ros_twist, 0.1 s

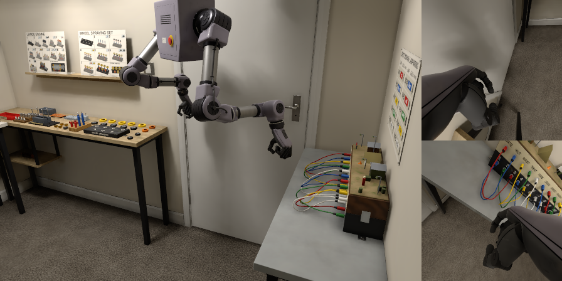R 251 -382 88, -25 30 -92, 45 -80 -38, 14, tips 15 26 109, 23 67 110, 5 43 74, -11 40 66, -27 37 59. L 89 279 137, -48 3 -87, -87 2 48, 11, tips 15 -28 108, 22 -64 110, 5 -44 74, -11 -40 66, -27 -38 59. Base. Camera -604 -1338 646, 45 82 -35, 87 -49 -3

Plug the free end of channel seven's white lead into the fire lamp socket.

right_twist: {linear: {x: -0.229, y: 0.171, z: 0.013}, angular: {x: 0.26, y: 0.26, z: 1.16}}
right_gripper: {position: 0.014}
right_thumb: {thumb_x: 0.000, thumb_y: 0.000, thumb_z: 0.000}
right_index: {index_x: 0.000, index_y: 0.000, index_z: 0.000}
right_middle: {middle_x: 0.000, middle_y: 0.000, middle_z: 0.000}
right_ring: {ring_x: 0.000, ring_y: 0.000, ring_z: 0.000}
right_little: {little_x: 0.000, little_y: 0.000, little_z: 0.000}
left_twist: {linear: {x: 0.000, y: 0.000, z: 0.000}, angular: {x: 0.00, y: 0.00, z: 0.00}}
left_gripper: {position: 0.011}
left_thumb: {thumb_x: 0.000, thumb_y: 0.000, thumb_z: 0.000}
left_index: {index_x: 0.000, index_y: 0.000, index_z: 0.000}
left_middle: {middle_x: 0.000, middle_y: 0.000, middle_z: 0.000}
left_ring: {ring_x: 0.000, ring_y: 0.000, ring_z: 0.000}
left_little: {little_x: 0.000, little_y: 0.000, little_z: 0.000}
cmd_vel: {linear: {x: 0.000, y: 0.000}, angular: {z: 0.00}}
